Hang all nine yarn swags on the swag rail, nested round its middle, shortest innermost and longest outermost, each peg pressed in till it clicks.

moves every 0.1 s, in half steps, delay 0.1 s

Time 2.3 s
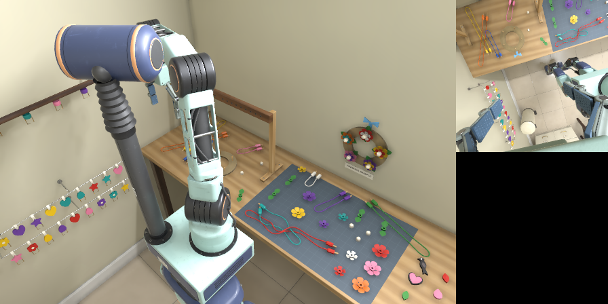C540 R433660497500600497570498429138e471588420

hold
R502502502
R513508505500502498500
R531520511498504492500
R553532517497506488500
R575544522496508484500e518508527
R598556525496510480500e528512535
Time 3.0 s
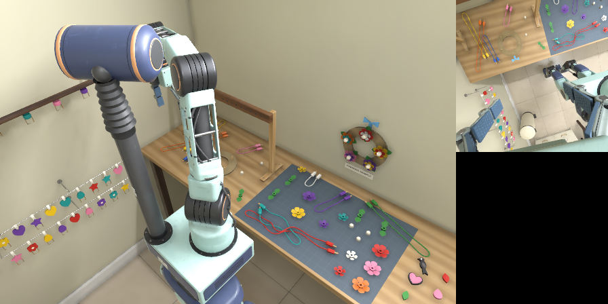C540 R441665500507600495567492426138e474589424

R617564527495510477500e533514540
R632572524492510475500e540516542
R648580518491508471500e549520544
R658584510493506471500e556526541
R666586502493504469500e566530538
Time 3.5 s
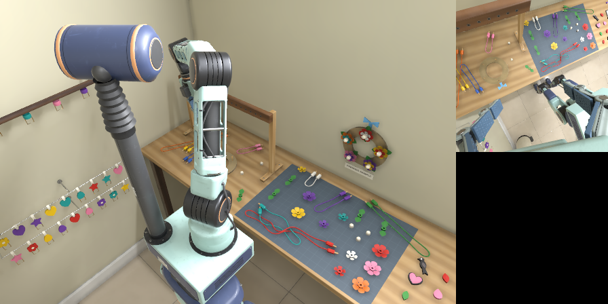C540 R476685506528595487557473422138e486595436

R669586493491502471500e575536534
R669590485492498473500e584540528
R665594477494494475500e592546518
R658596473497490478500e600552508
R645596470500488482500e606556497
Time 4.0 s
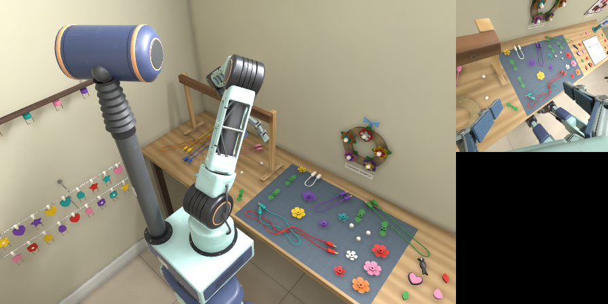C540 R520709503550585481549455426138e510607443

R624594470503486487500e605560483
R608594470506484490500e604566470
R588592474511482495500e599568457
R567584479516480498500e594568446
R549578483520480500500e588572437
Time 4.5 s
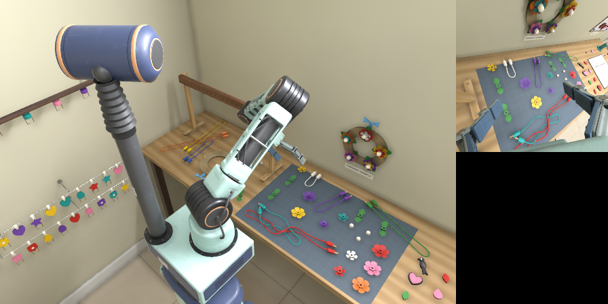C540 R550734496558581493555454430138e537625435

R535568490523482503500e578574429
R520556498526484504500e569574423
R511542504530486506500e558572421
R502528508532488505500e548564420
R498516511530490504500e538562424
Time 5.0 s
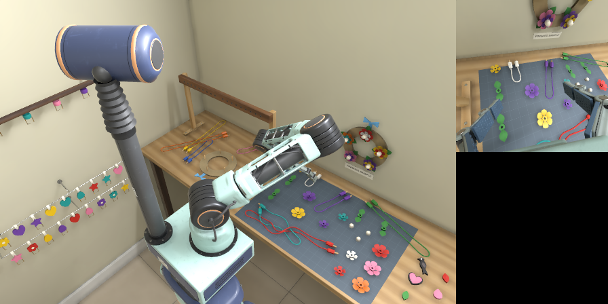C540 R556749495554581521567473431138e555644415

R495506513530492504500e529562430
R495496515530492504500e520554434
R495490513525494503500e515544439
R496488511523496501500e509540451
R498488509518498500500e507532459
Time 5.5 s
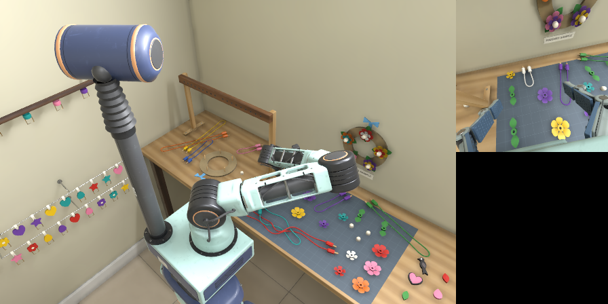C540 R555749498549575544572494431138e560657399

R497488505515498501500e502522471
R498492502508498500500e501514479
R498496502
hold
hold
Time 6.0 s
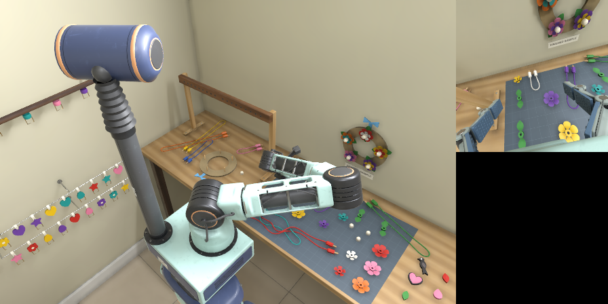C540 R554747499548571552573500432138e561660394

hold
R522504514495500505460
R546506531490500510460
R566512547485502516460
R574522555482502518460
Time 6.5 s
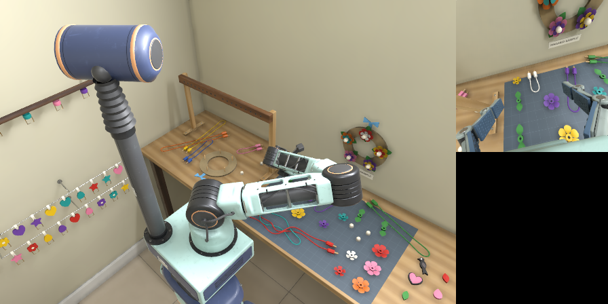C540 R560748504545576548573500432124e560656399

R573536553482500518460e499502560
R569552550484500518460e501526561
R563566545484500518460e502544563
R556570541485500516460e499552568
R546564531487500513461e497554560
